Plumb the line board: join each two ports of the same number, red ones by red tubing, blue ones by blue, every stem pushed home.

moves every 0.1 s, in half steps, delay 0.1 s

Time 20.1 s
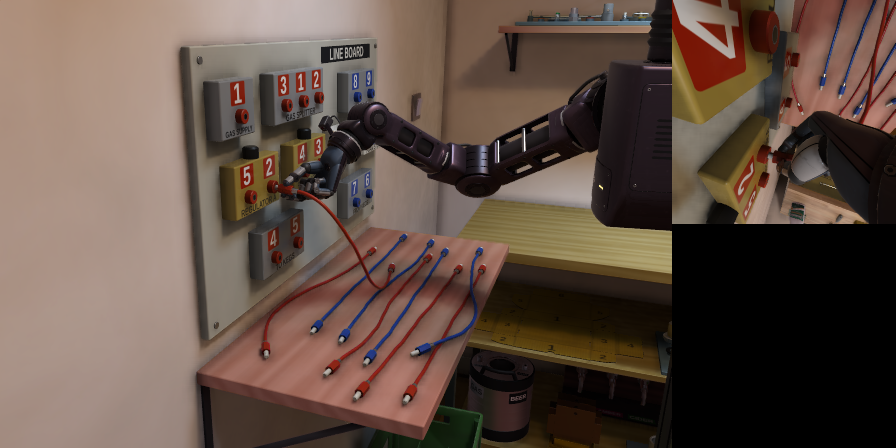C517 R477565519417501444501600501001t505532603i513553605m506538553r491536547l481535543e571569560

R508502488
R520502484
R531502482t500503499i500497500e517520497
R533502483t500504498i500496500e518528488
R522500488e511522488
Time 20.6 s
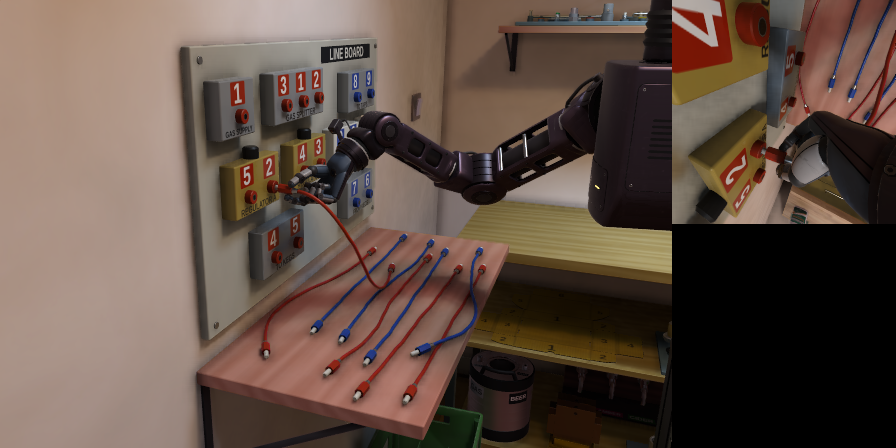C517 R480566517417497444493600504004t504530602i513556605m506538553r491536547l481535543e574573560

Rt504495501i500499500m500499504r500499503l500499503
Rt507492503m500499503
Rt508492503i500501500m500499507r500498506l501498505
Rt505496502m500500504r500499503l500500503
Rt502502501i500497500m500500506r500499505l501499504
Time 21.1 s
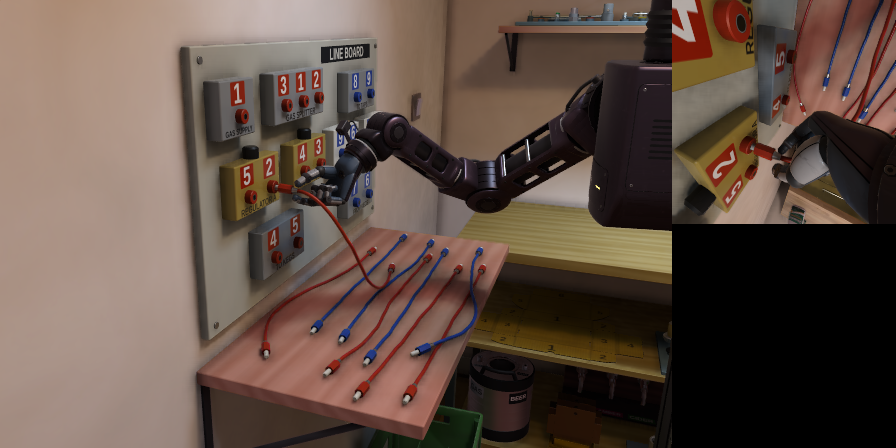C517 R483566515417497444493600504007t510526604i513553605m506537556r491535550l481534546e576575558

Rt500505500i500496500
Rt500506500
Rt500505500i500496500
Rt500505500i500496500r500500501
Rt500505500i500496500
